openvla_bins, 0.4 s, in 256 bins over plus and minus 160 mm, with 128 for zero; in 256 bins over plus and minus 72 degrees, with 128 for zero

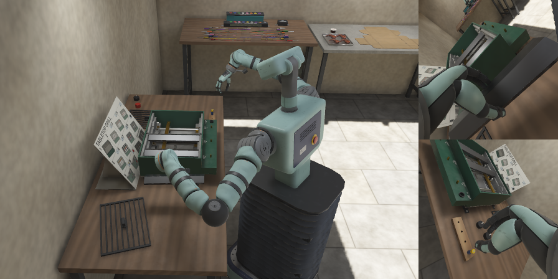R 82 -282 2010, -1 80 59, -87 28 -40, 27, tips 12 20 104, 17 59 105, 3 59 105. L -147 164 1500, 0 81 59, 0 59 -81, 51, tips 13 -7 105, 18 -70 105, 4 -71 105. Base. Camera 1176, 1 -81 -59

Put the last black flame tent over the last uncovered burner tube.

128 128 128 128 128 128 85 128 128 128 128 128 128 128 128 128 117 68 171 128 128 128 116 128 128 128 128 128 128 128 128 128 128 128 128
